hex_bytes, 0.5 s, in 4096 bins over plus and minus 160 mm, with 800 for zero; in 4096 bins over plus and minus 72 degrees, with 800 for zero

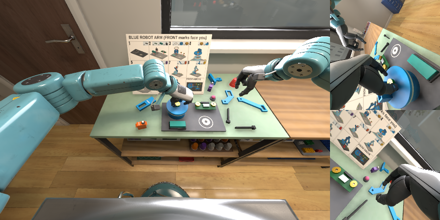R 323 330 354, 0 100 0, 0 0 100, 17, tips 15 24 124, 16 70 125, 6 44 74. L 72 390 329, -1 94 33, -100 0 -3, 22, tips 25 -19 125, 15 -69 126, 6 -44 74. Base. Camera 1275, 0 80 60, 100 0 0

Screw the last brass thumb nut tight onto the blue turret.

800800800800800800D288008008008008008008008008008828867FE7727F75D9D3F7FA8017FE8027F47FA8008008008057FE7FF
